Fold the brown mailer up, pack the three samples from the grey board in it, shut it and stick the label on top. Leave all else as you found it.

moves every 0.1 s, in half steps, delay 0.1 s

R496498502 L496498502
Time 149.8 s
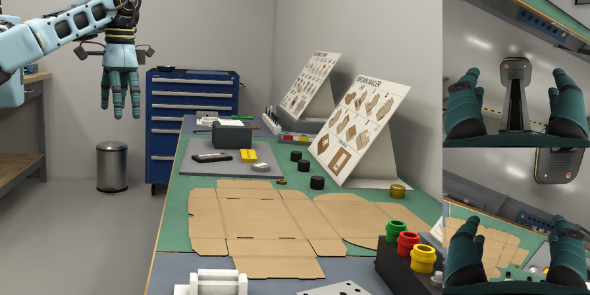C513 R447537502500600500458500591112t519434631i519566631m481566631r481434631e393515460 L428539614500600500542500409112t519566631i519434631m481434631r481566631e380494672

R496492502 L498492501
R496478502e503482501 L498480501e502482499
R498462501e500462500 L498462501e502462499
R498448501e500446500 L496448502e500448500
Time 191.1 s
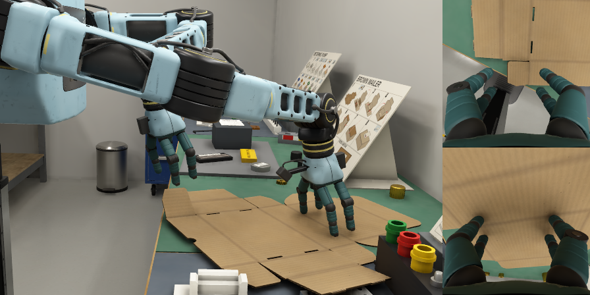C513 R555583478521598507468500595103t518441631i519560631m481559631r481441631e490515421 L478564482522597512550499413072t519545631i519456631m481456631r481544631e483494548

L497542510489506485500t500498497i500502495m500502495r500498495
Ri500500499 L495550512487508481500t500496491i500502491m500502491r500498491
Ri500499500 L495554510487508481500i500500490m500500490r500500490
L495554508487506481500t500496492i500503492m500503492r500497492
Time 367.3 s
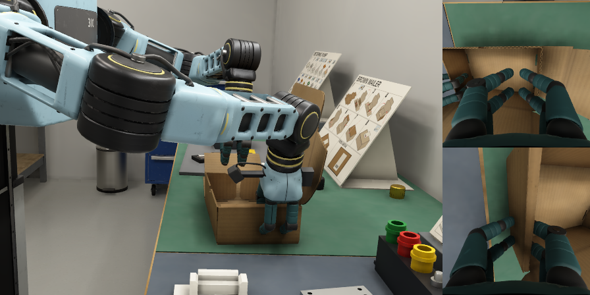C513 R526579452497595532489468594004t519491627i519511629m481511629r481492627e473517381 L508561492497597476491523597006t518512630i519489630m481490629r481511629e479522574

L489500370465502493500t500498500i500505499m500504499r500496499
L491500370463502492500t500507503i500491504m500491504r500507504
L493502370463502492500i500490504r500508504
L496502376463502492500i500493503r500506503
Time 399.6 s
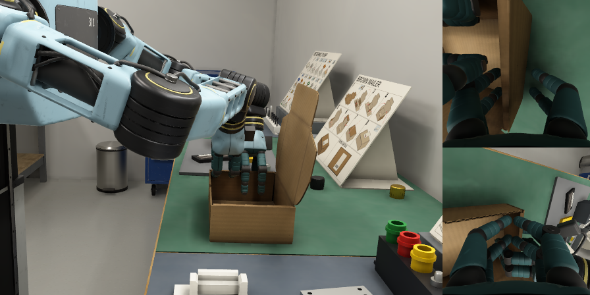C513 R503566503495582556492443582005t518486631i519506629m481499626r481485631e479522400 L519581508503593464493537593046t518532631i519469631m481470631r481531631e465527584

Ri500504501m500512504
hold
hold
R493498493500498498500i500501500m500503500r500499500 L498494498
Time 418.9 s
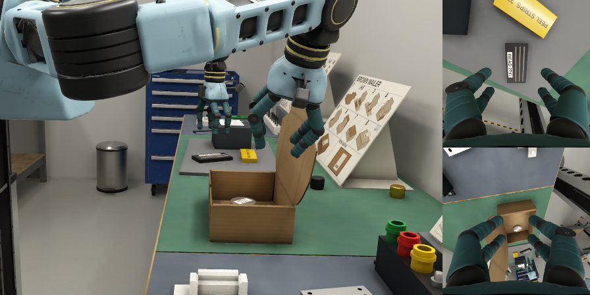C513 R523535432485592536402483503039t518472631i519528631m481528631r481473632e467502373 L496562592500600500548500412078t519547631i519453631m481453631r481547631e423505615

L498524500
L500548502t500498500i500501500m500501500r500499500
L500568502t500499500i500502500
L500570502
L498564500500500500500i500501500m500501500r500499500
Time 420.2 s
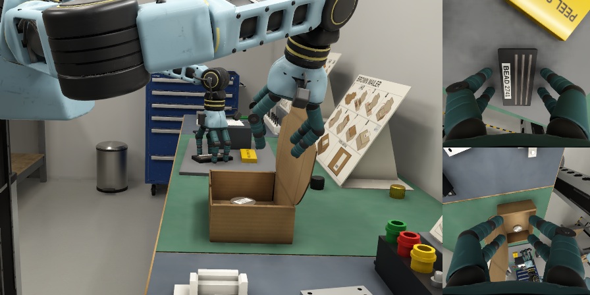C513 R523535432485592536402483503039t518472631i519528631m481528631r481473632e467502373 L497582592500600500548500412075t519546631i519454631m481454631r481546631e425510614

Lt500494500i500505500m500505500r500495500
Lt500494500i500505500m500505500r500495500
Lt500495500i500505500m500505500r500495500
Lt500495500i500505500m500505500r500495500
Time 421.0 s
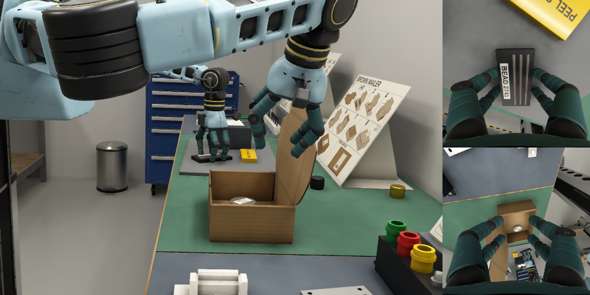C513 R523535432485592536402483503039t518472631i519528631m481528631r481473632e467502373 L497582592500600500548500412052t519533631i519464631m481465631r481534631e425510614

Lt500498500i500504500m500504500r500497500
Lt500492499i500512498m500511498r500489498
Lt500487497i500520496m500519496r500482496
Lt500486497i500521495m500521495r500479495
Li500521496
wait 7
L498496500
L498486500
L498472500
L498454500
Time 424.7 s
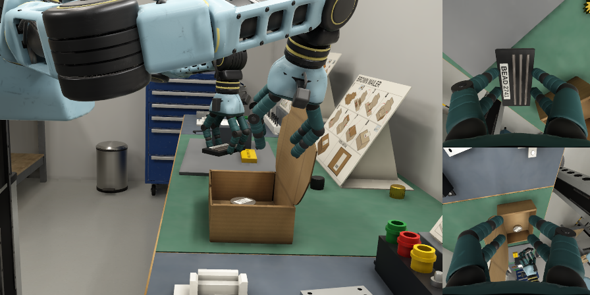C513 R523536432485592536402483503039t518472631i519528631m481528631r481473632e467502373 L505564542499600501578501437049t519531630i519466631m481467631r481532631e454520599

L518492359498468498500e580500405
L518492359498466498500e578492397
L520492359498462500500
L520494359498460500500
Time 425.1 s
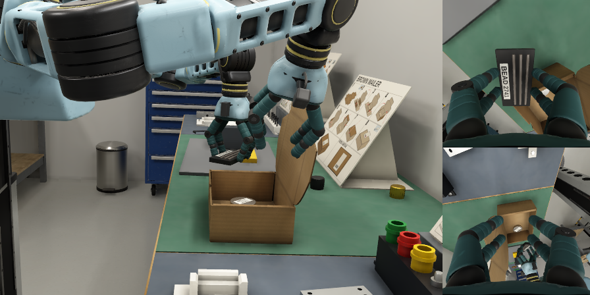C513 R523536432485592536402483503039t518472631i519528631m481528631r481473632e467502373 L508563520500600501588500452049t519531630i519466631m481467631r481532631e468521583

L520494359498458500500
L518494359498456498500
L518494361500454498500
L517498367498454498500
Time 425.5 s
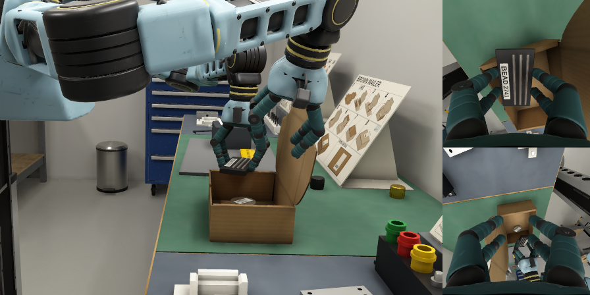C513 R523536432485592536402483503039t518472631i519528631m481528631r481473632e467502373 L512563497499600500596501473049t519531630i519466631m481467631r481532631e477520564

L515510385498460498500
L512528409498468498500
L508550438498478498500
L506570467
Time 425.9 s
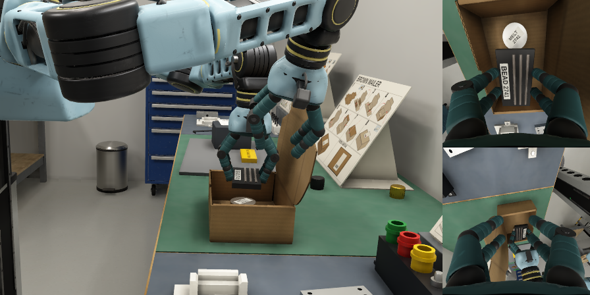C513 R523536431485592536402483503039t518472631i519528631m481528631r481473632e467502373 L515564477499600501600501495049t519531630i519466631m481467631r481532631e480519544

L502582486498494498500
L502586498
L498576502
L498560504t500490498i500516497m500516497r500485497
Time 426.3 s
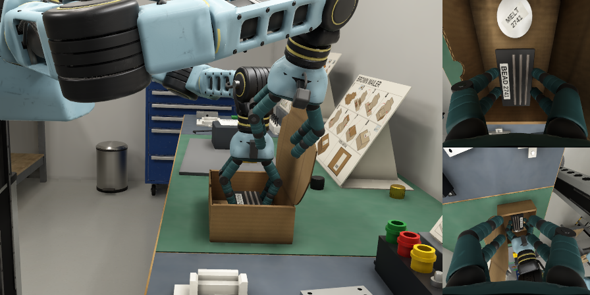C513 R523536432485592536402483503039t518472631i519528631m481528631r481473632e468502373 L516577472500600501600500501049t519531630i519466631m481467631r481532631e478524539

L498538504t500497499i500505499m500505499r500495499
Lt500501500i500499500m500499500r500501500
Lt500503500i500497500m500497500r500503500
Lt500505500i500495500m500495500r500505500
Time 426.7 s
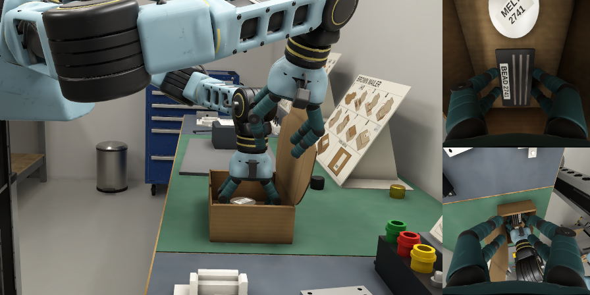C513 R523536432485592536402483503039t518472631i519528631m481528631r481473632e467502373 L516584472500600500600500501053t519533630i519464631m481465631r481534631e477525539

Lt500511500i500490500m500490500r500510500
Lt500509500i500493500m500493500r500508500
Lt500505500i500497500r500505500
Lm500499500
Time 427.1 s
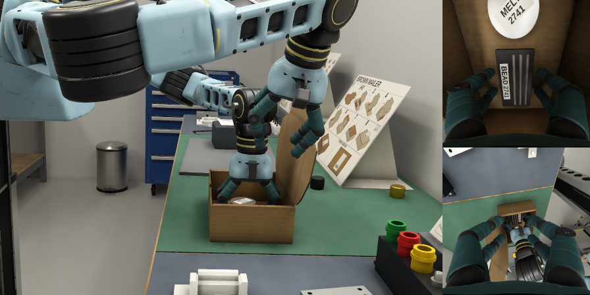C513 R523536432485592536402483503039t518472631i519528631m481528631r481473632e467502373 L516584473500600500600500501070t519543631i519457631m481457631r481542631e477526539

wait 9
L498498504
hold
hold
L496498503
hold
hold
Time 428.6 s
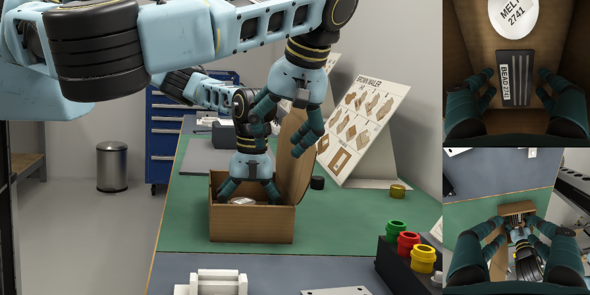C513 R523536432485592536402483503039t518472631i519528631m481528631r481473632e467502373 L516584473500600500600500501070t519543630i519457631m481457631r481543631e477526539

hold
L498470502
L498440502
L498404502
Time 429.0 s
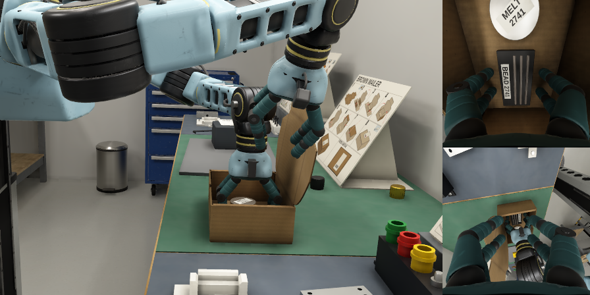C513 R523536432485592536402482503039t518472631i519528631m481528631r481473632e467502373 L516580473500600500600500501070t519543630i519457631m481457631r481543631e477524540

L497386506
L497390524e514464518
L496408548e509476539
L495440584e505486575
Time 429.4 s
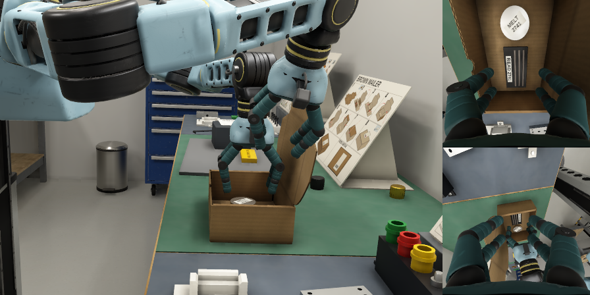C513 R523536432485592536402482503039t518472631i519528631m481528631r481473632e467502373 L515565474501600500600499501070t519543630i519457631m481457631r481543631e479519541

L494468614e501484603
L493488634
L494498642
L494502644
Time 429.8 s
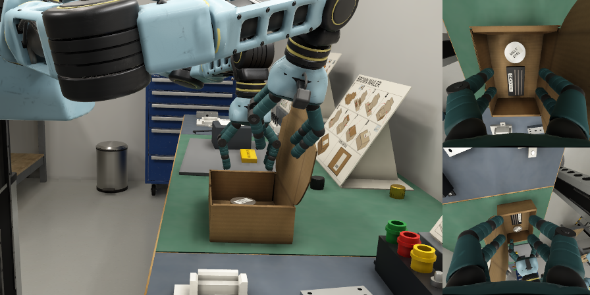C513 R523536432485592536402482503039t518472631i519528631m481528631r481473632e467502373 L515560491501600500600499501070t519543630i519457631m481457631r481543631e480517556

L496502645
L498504645
L502504645
L504504646502502502500
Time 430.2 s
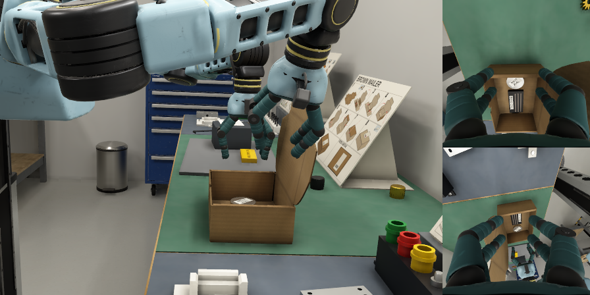C513 R523536432485592536402482503039t518472631i519528631m481528631r481473632e467502373 L515560516501600500600499501070t519543630i519457631m481457631r481543631e472517579

L504506644
L506504642
L508504642
L510502642
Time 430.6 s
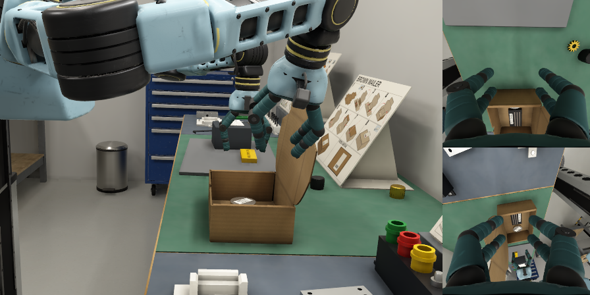C513 R523536432485592536402482503039t518472631i519528631m481528631r481473632e467502373 L516561536500600500600500500070t519543630i519457631m481457631r481543631e465516590

L510502642
L512502641
L512502641
L514502641
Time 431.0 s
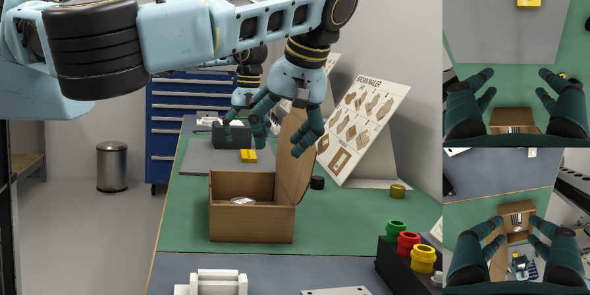C513 R523536432485592536402483503039t518472631i519528631m481528631r481473632e467502373 L518561559500600500600500500070t519543630i519457631m481457631r481543631e455514600

L514500641
L515500639
L515500639
L515500639500502498500
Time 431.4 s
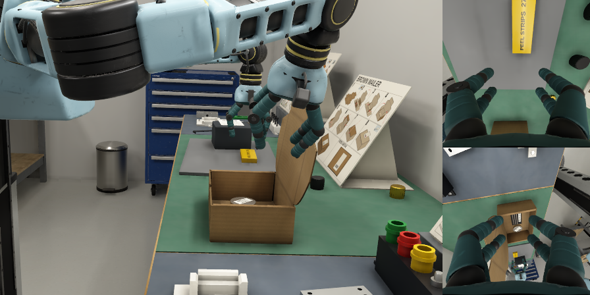C513 R523535432485592536402483503039t518472631i519528631m481528631r481473632e467502373 L521562584499600500600501500070t519543630i519457631m481457631r481543631e448511605

L513500633
L510500596
L505500555
hold
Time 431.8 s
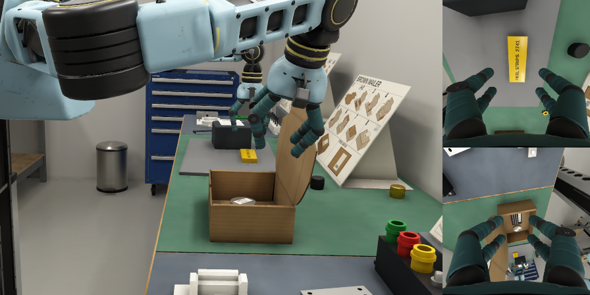C513 R523535432485592536402483503039t518472631i519528631m481528631r481473632e467502373 L523562600500600499600500499070t519543630i519457631m481457631r481543631e447510606

hold
hold
hold
hold
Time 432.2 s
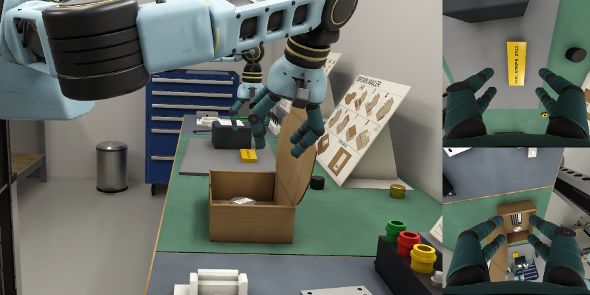C513 R523535432485592536402483503039t518472631i519528631m481528631r481473632e467502373 L524562602500600500600500499070t519543630i519457631m481457631r481543631e447510606

hold
L499498496
hold
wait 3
L498524502
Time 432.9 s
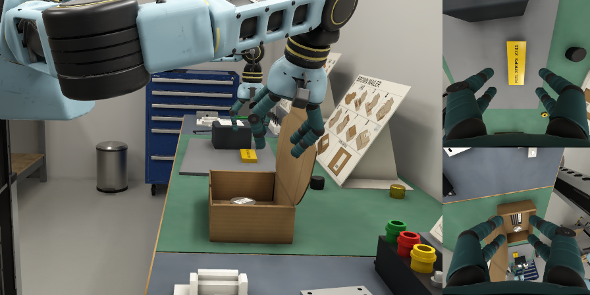C513 R523535432485592536402483503039t518472631i519528631m481528631r481473632e467502373 L524562601500600500600500499070t519543630i519457631m481457631r481543631e447510606

L498548502t500498500i500502500m500501500r500498500
L496568501500498500500t500495500i500507500m500507500r500493500
L498570502t500499500i500501500m500501500r500499500
L498564500t500500501i500501500m500501500r500500501
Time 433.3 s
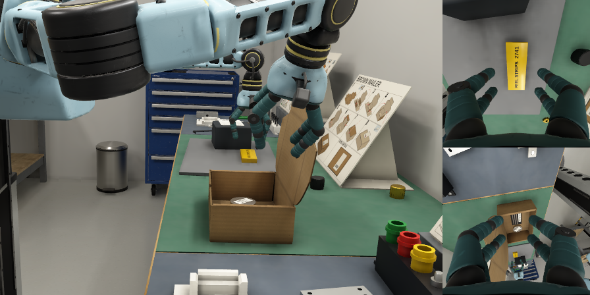C513 R523535432485592536402483503039t518472631i519528631m481528631r481473632e467502373 L524569602500600500600500500064t519540631i519460631m481460631r481540631e447512606

L498556500i500499500r500502500
L496552499
L498546500
L496534499
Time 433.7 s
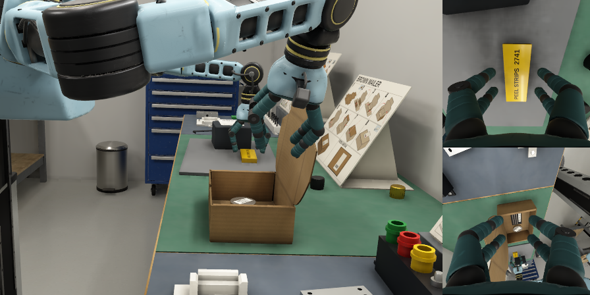C513 R523535432485592536402483503039t518472631i519528631m481528631r481473632e467502373 L524579602500600500600500500065t519541631i519460631m481460631r481541631e447515605

L498518500
hold
Lt500496500i500505500m500505500r500495500
hold
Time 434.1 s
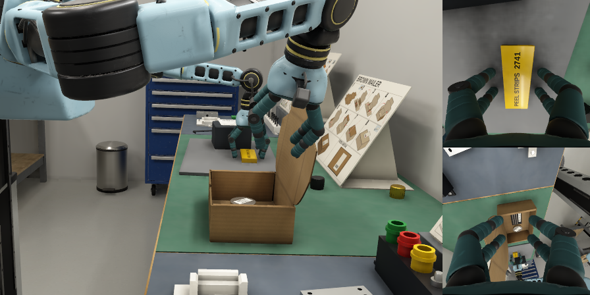C513 R523535432485592536402483503039t518472631i519528631m481528631r481473632e467502373 L523582602500600500600500500065t519541631i519460631m481460631r481541631e447516604

Lt500496500i500505500m500505500r500495500
Lt500495500i500505500m500505500r500495500
Lt500495500i500505500m500505500r500495500
Lt500495500i500505500m500505500r500495500
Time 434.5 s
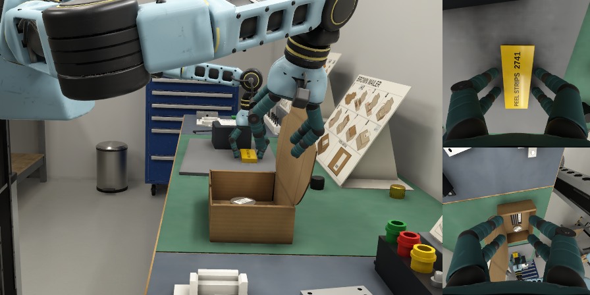C513 R523535432485592536402483503039t518472631i519528631m481528631r481473632e467502373 L524582602500600500600500500052t519534631i519466631m481466631r481534631e447516604

Lt500495500i500505500m500505500r500495500
Lt500495500i500505500m500505500r500495500
Lt500494500i500505500m500505500r500495500
Lt500499500i500501500m500505500r500495500
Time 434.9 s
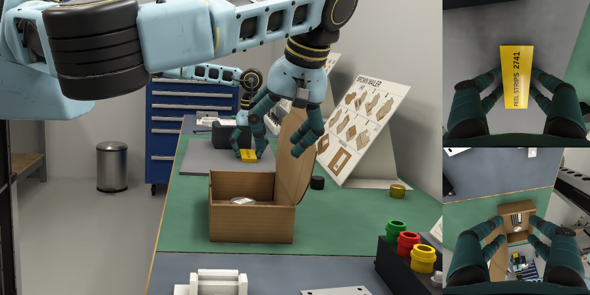C513 R523535432485592536402483503039t518472631i519528631m481528631r481473632e467502373 L524582602500600500600500500042t519529632i519471631m481471631r481530631e447516604

Lt500495499i500507499m500507499r500493499
Lt500490497i500515496m500515496r500486497
Lt500486496i500522494m500521493r500480494
hold
Li500520494
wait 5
L498496500
L498486500
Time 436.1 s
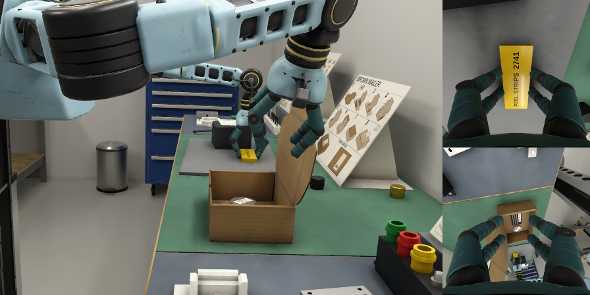C513 R523535432485592536402483503039t518472631i519528631m481528631r481473632e467502373 L524582602500600500600500500039t519527631i519472631m481473631r481528631e447516604

L498472500
L498456500
L498440500
L498428500
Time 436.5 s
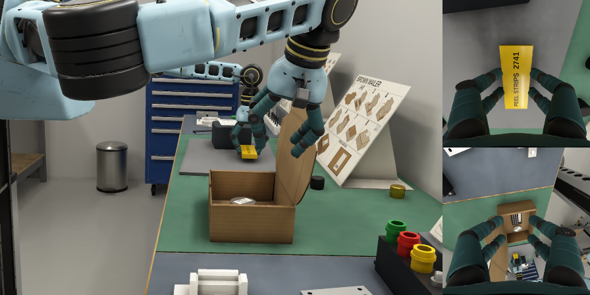C513 R523536432485592536402483503039t518472631i519528631m481528631r481473632e467502373 L524578602500600500600500500039t519527631i519472631m481473631r481528631e447515605

L496424499
L496442499
hold
hold
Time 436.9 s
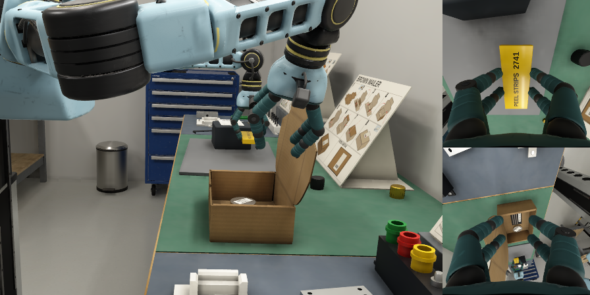C513 R523535432485592536402483503039t518472631i519528631m481528631r481473632e467502373 L523567602501600500600499500039t519527631i519472631m481473631r481528631e446512606

hold
hold
L495496457
L493496414
L491494378
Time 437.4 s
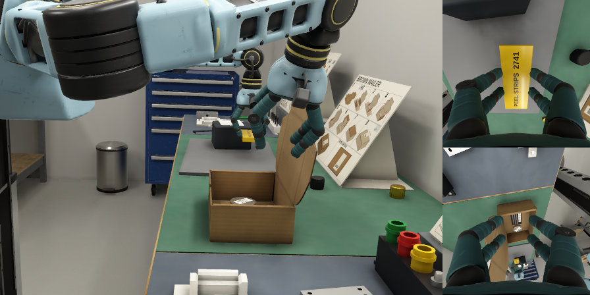C513 R523535432485592536402483503039t518472631i519528631m481528631r481473632e467502373 L523566601500600500600500500039t519527631i519472631m481473631r481528631e446512606

L489494364
L489494362
L489494362
L489494362
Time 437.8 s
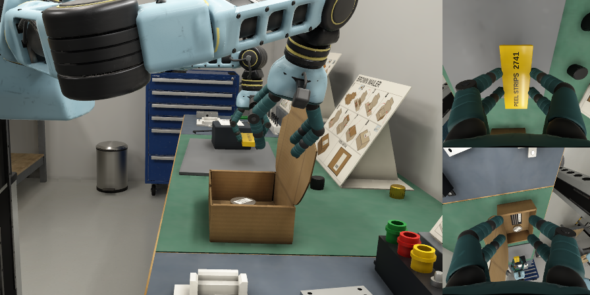C513 R523536432485592536402483503039t518472631i519528631m481528631r481473632e467502373 L522566581501600500600499500039t519527631i519472631m481473631r481528631e449513604

L489492362500498502500
L489492362
L489494362
L489494362e555508444
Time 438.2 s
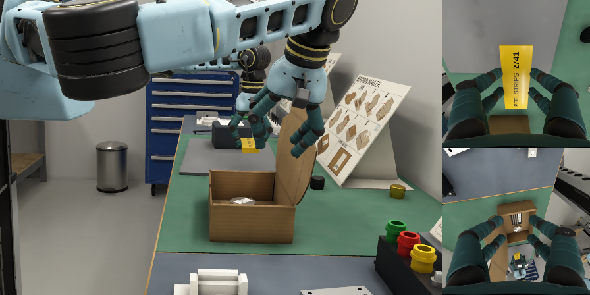C513 R523536432485592536402483503039t518472631i519528631m481528631r481473632e467502373 L521565559500600501600500501039t519527631i519472631m481473631r481528631e456516599

L487494363
L487494363
L489492364
L489494364
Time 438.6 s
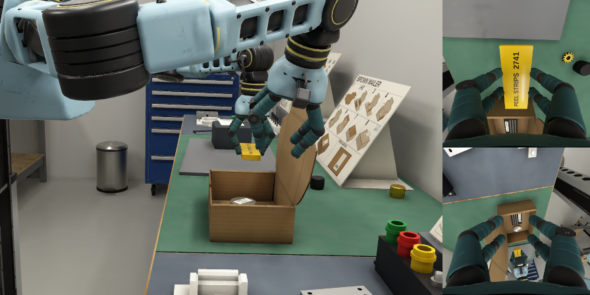C513 R523536432485592536402483503039t518472631i519528631m481528631r481473632e467502373 L519564534500600501600500501039t519527631i519472631m481473631r481528631e467518586

L489494364498498498500
L489494364
L487492363
L489492364
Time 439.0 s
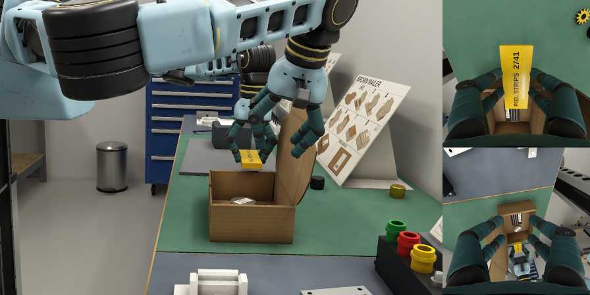C513 R523536432485592536402483503039t518472631i519528631m481528631r481473632e467502373 L518563515500600501600500502039t519527631i519472631m481473631r481528631e473518576

L489494364
L489494364
L488496368498500500500
L489504382
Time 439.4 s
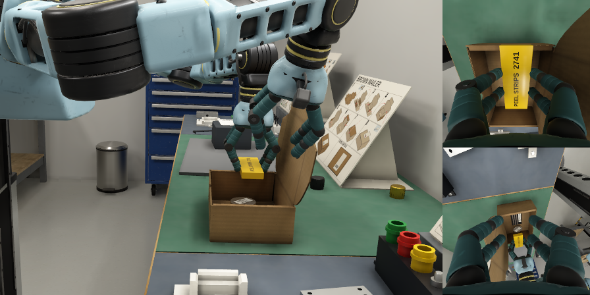C513 R523536432485592536402483503039t518472631i519528631m481528631r481473632e467502373 L517563493500600501600500502039t519527631i519472631m481473631r481528631e479518558

L488518400
L493538429
L496558455
L497574479
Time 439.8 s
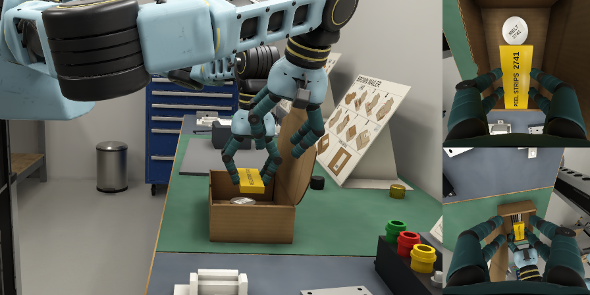C513 R523536432485592536402483503039t518472631i519528631m481528631r481473632e467502373 L516566474500600501600500502039t519527631i519472631m481473631r481528631e480517541

L497578494
L498570500
L498556502t500491498i500515496m500515496r500485496
L498534502t500497499i500505499m500505499r500495499
